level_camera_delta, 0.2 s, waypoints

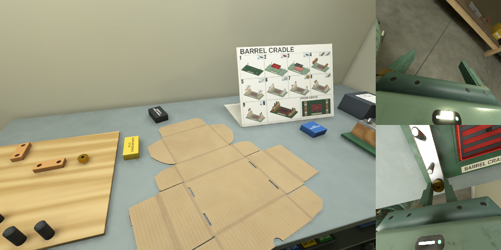R 641 296 345, 0 100 0, 99 0 17, 27. L -285 852 -419, 29 51 -81, -82 -31 -48, 110. Base. Head -14 34. Camera 1235, 0 56 83, 100 0 0

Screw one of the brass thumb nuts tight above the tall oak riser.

R500500499500554500492 L500500500 B500500500
